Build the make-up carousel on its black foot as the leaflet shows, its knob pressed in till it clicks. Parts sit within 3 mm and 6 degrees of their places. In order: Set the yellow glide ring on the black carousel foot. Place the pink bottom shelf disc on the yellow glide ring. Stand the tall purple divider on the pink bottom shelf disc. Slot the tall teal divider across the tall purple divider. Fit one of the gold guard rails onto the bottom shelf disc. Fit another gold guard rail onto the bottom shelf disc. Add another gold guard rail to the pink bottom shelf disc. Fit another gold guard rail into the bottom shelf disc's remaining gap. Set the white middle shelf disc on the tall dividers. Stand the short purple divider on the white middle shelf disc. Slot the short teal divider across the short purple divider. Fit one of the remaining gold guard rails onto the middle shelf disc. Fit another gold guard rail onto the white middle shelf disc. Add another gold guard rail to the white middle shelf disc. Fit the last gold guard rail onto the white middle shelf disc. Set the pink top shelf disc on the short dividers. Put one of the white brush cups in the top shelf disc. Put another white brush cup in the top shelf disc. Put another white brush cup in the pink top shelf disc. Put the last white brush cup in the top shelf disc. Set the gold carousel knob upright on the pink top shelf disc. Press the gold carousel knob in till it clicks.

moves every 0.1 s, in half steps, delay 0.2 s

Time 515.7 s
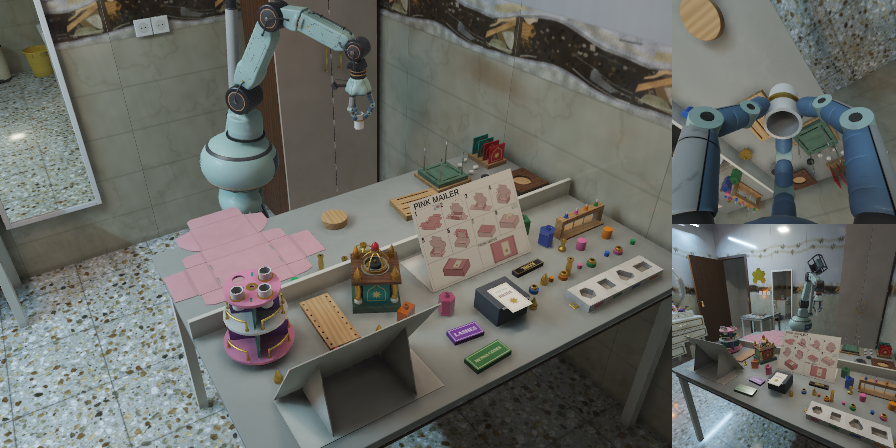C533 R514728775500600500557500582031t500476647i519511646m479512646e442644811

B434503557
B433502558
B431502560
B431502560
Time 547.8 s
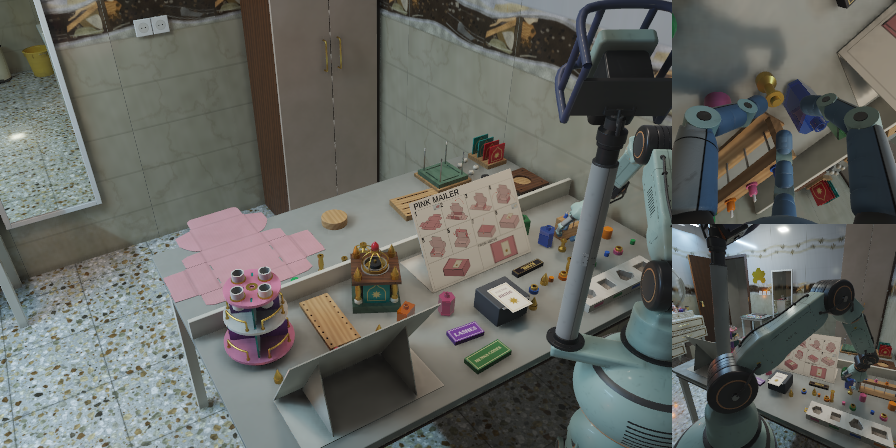C533 R688798665469591527432458560036t500474647i522513647m477513647e700678588

R501528498
R500514500
hold
hold
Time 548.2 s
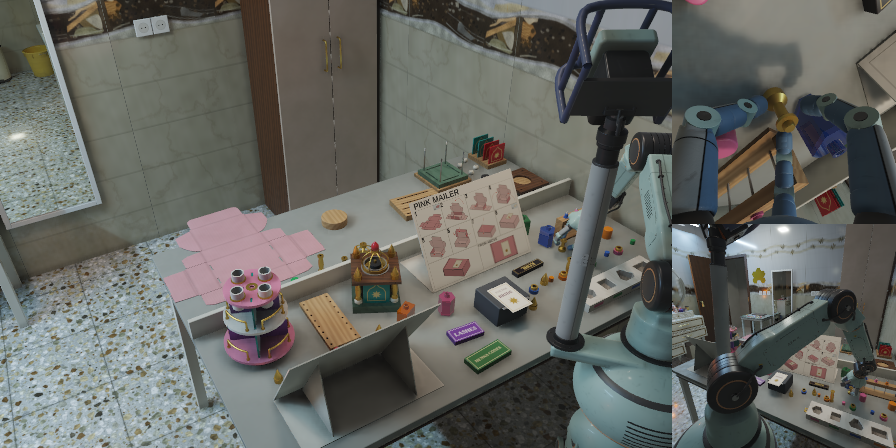C533 R688807665469591527432458560036t500474647i522513647m477513647e700684591

Rt500505500i496497500m504497500
hold
Rt500506500i496497500m504497500
Rt500505500i496498500m505498500
Rt500505500i496498500m504498500
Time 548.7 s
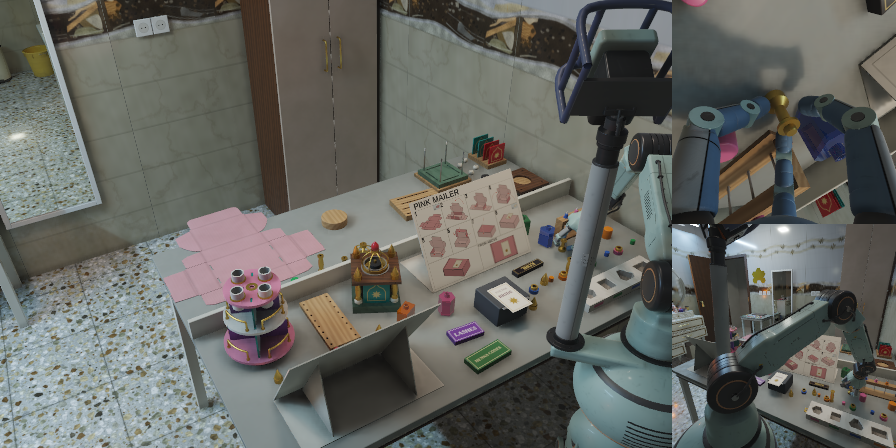C533 R688807665469591527432458560030t500477647i520511647m480511647e700684591

Rt500505500i495498500m505498500
Rt500505500i495498500m504497500
Rt500505500i495497500m504497500
Rt500505500i495497500m505497500
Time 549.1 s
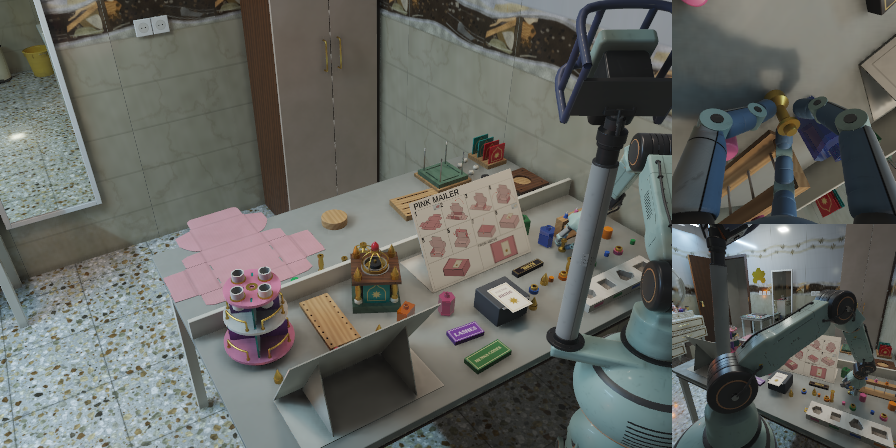C533 R688807665469591527432458560019t500484647i516509647m485509647e700684591

Rt500506500i495497500m505497500
Rt500502498i497498498m503499498
Rt500505496i493496495m507496495
Rt500508495i489493493m511494493
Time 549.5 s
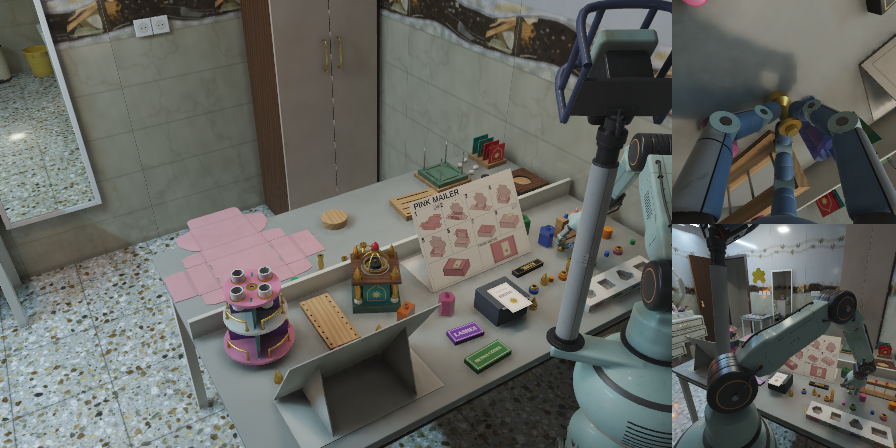C533 R688807665469591527432458560010t500488648i512507648m488507648e700684591

hold
hold
Ri489495494
hold
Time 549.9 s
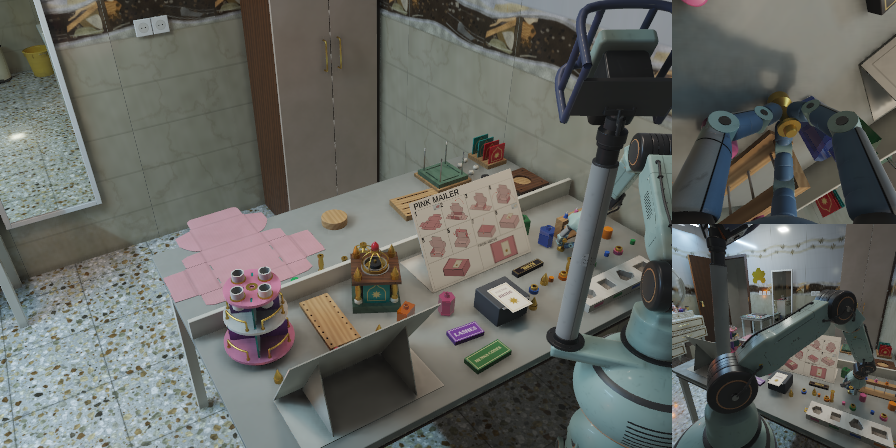C533 R688807665469591527432458560008t500489646i511506646m489506646e700684591

hold
R500472500497504501500
R500440500495510502500
R501408498486526501500
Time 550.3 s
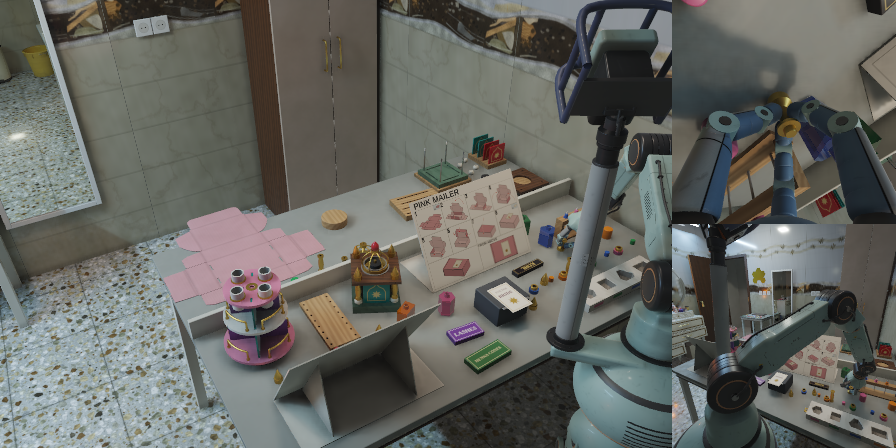C533 R688807665469591527432458560008t500489646i511506646m489506646e700684591

R501392498476546502500
R502400497471560502500
R507418492469568503500
R513456484469568501500
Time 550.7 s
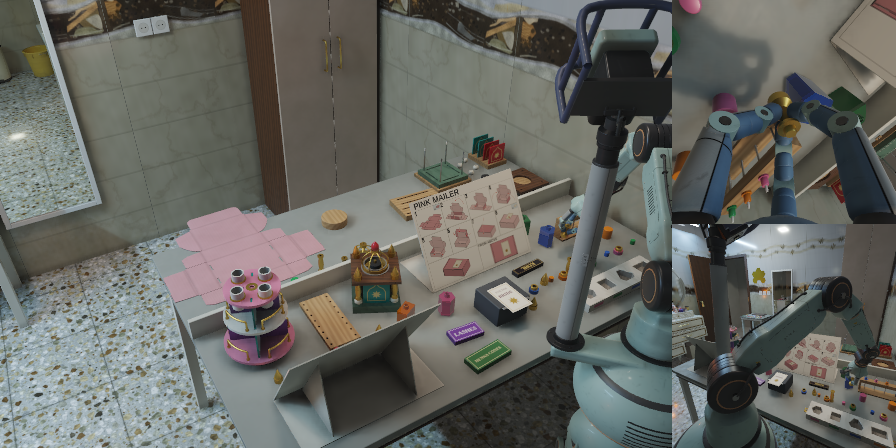C533 R688789664473593524446464576008t500489646i511506646m489506646e698673585

R516482479470572497500
R517494477472574496500
R518496476475574495500
R519496474476574494500
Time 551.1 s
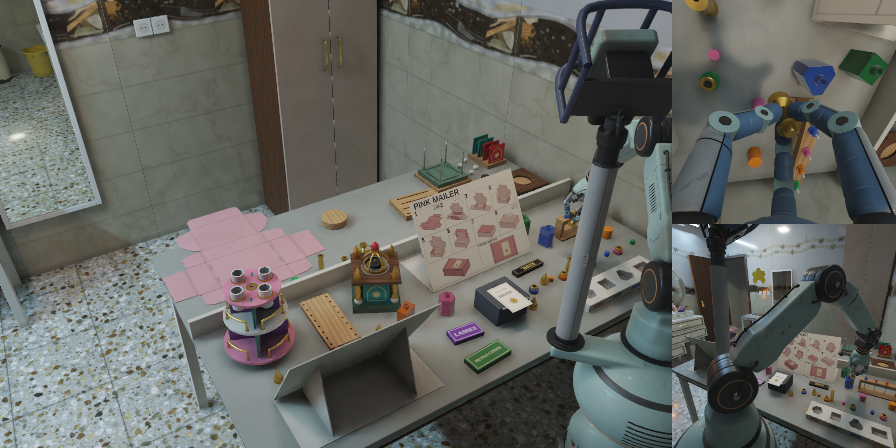C533 R691778661483597514493485599008t500489646i511506646m489506646e696668581

R518498476478574490500
R518498476480574487500
R518498476483574486500
R518496476485574485500
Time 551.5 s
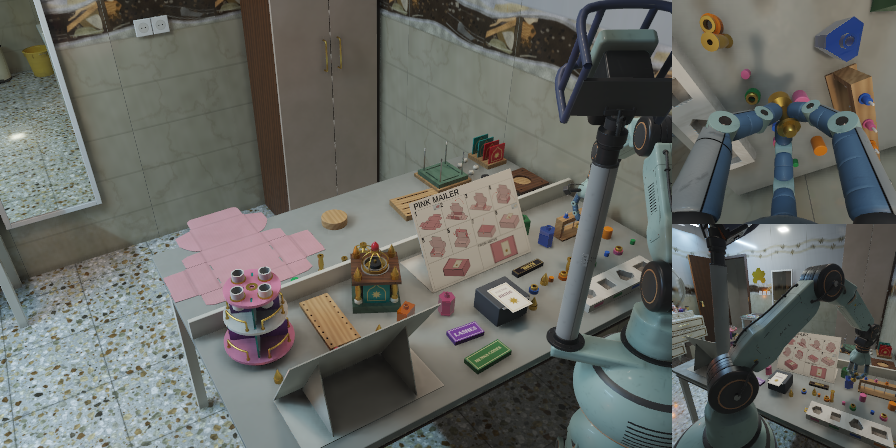C533 R696777655493600504547500588008t500489646i511506646m489506646e695667581

R518496476486574483500
R516498475488574480500
R516500475489572478500
R518498476493574476500
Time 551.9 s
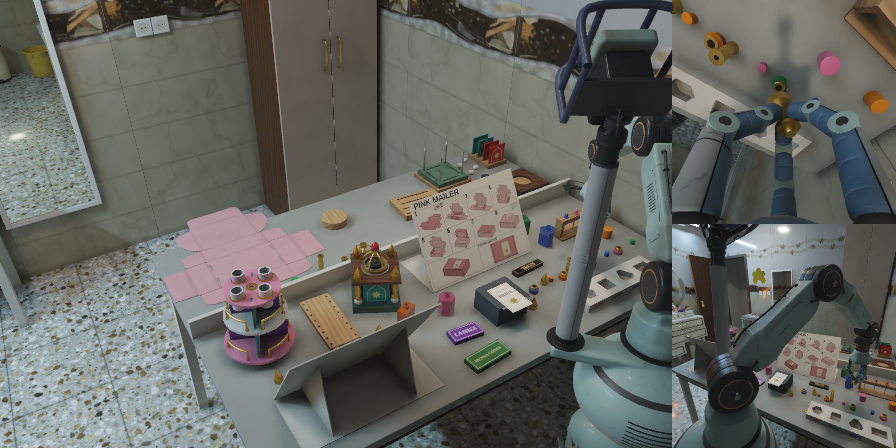C533 R700776649503600493587501548008t500489646i511506646m489506646e694667581

R520496477494572474500
R518496476497570473500
R517498477498570471500
R515498477499564472500
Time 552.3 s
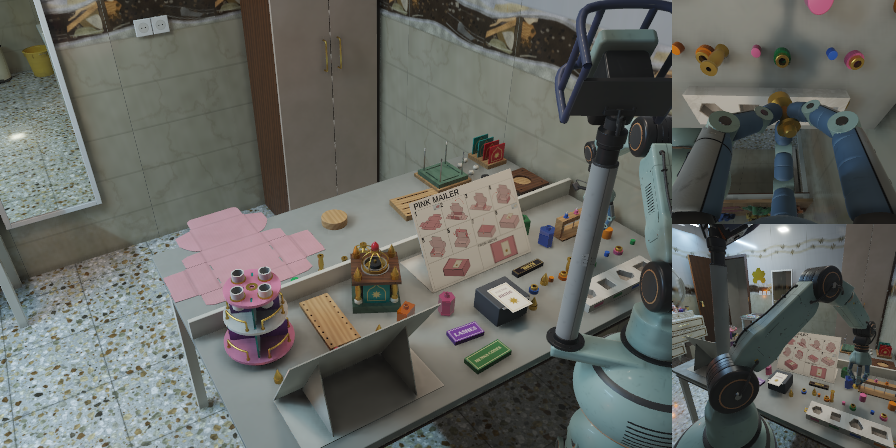C533 R705776644514597483599485496008t500489646i511506646m489506646e693668582

R513500480500554475500
R513498484502546476500
R510498487502540480500
R507500488502532485500
